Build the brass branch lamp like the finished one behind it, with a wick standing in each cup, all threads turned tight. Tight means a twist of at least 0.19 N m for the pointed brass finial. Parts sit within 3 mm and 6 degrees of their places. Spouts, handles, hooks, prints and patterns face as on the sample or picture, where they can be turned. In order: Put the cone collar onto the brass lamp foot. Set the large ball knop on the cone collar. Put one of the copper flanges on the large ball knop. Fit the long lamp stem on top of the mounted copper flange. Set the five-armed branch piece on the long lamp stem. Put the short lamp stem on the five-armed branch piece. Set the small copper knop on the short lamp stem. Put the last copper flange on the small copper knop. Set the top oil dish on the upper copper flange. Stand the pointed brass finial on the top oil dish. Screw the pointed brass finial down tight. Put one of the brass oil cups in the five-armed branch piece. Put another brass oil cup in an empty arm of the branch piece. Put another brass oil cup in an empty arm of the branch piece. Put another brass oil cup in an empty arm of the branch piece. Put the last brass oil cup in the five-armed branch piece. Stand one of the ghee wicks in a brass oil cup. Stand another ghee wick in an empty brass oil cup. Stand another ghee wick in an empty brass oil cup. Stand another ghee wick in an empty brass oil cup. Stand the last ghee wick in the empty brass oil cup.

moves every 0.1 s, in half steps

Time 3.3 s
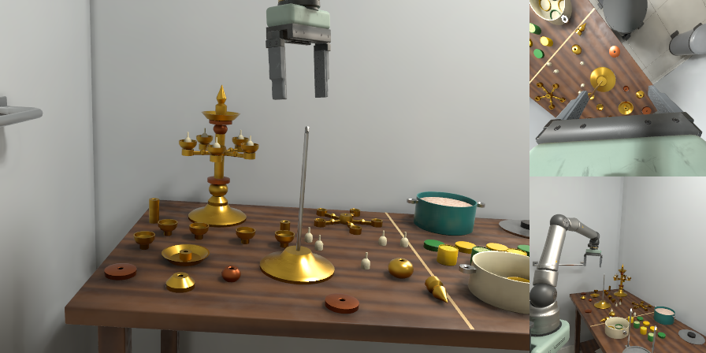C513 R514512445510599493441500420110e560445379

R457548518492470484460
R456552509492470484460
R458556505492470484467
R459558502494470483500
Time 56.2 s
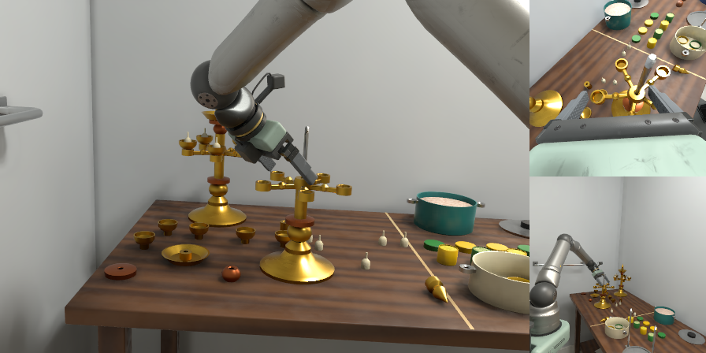C513 R514549476559568543559500420110e533466390

R521422503494492509500
R542422521490490511500
R551436539489490512500
R544466555492494510500
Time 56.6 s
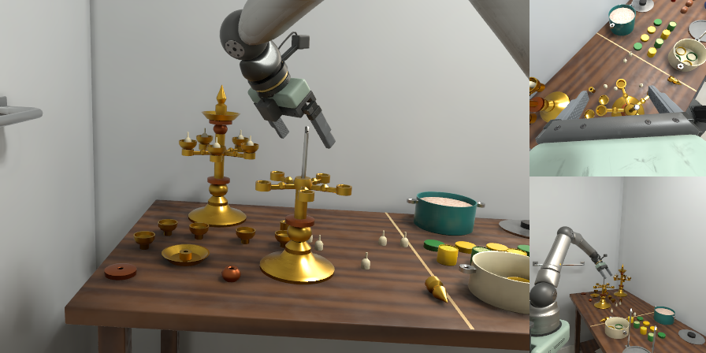C513 R522532480550576542565499424110e546456389

R530494566496498505460
R508528576500502500460
R493550583503506498460
R479566579506508494500
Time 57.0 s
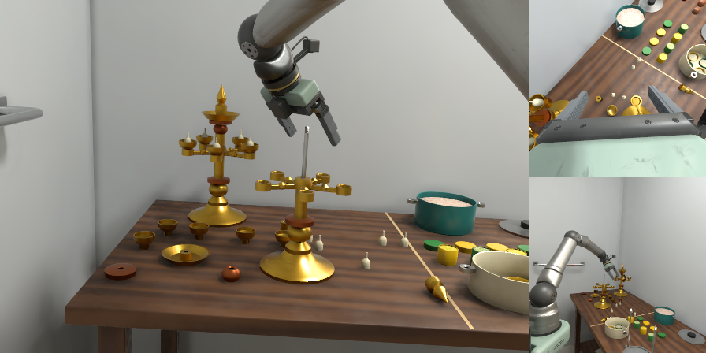C513 R525536496549577541564500423110e543464400

R475574573507508493500
R471578566507510493460
R469582560507510493463
R472590553506508491500
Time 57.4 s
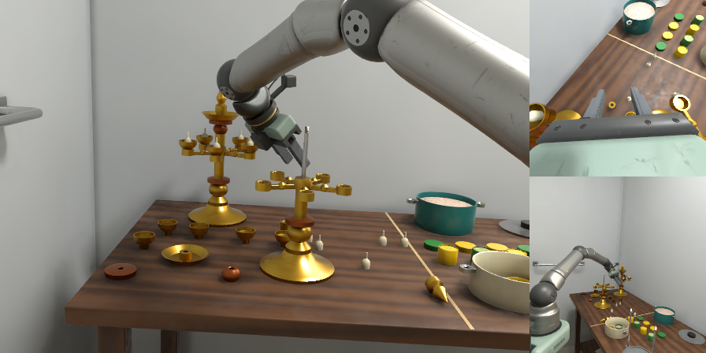C513 R519553511557572540558500418034e534488415

R476592541505506492500
R488592522504504495500
R498588504503500498500
R504564495
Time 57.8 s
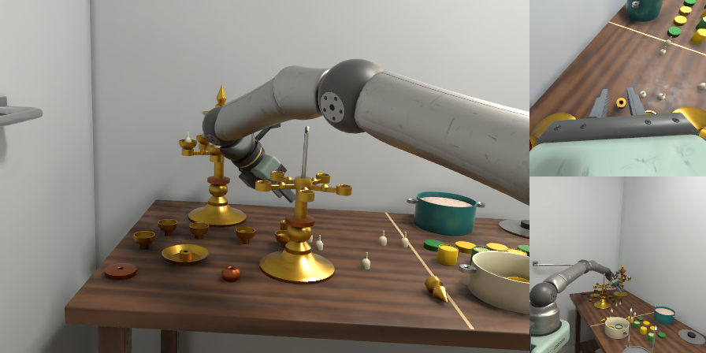C513 R516574517561568540555499416033e530510422

R506542494
R502520496
hold
hold
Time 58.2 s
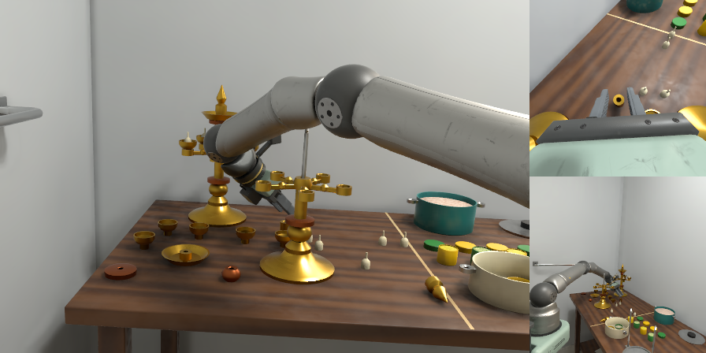C513 R516579516561568540555500417033e529511421

hold
hold
R500506500
R500514500
R500522500
